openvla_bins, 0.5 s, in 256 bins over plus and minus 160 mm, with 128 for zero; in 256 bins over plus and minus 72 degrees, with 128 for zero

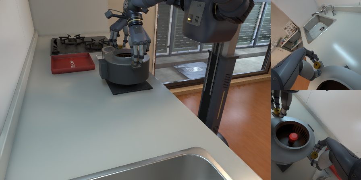R -76 -225 1047, -1 88 47, -79 28 -54, 31, tips 16 24 124, 24 70 125, 6 69 125, -10 43 58, -22 41 51. L 0 -121 851, -2 88 47, -30 -45 84, 31, tips 15 -24 124, 24 -70 126, 6 -70 125, -10 -41 58, -22 -41 51. Base. Camera 454, 2 -88 -47

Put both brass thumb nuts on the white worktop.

127 128 128 126 216 175 89 128 128 128 128 129 128 128 129 128 128 126 131 128 127 133 128 128 128 127 217 175 88 128 128 128 128 128 128 128 128 128 128 129 132 128 129 132 128 128 128
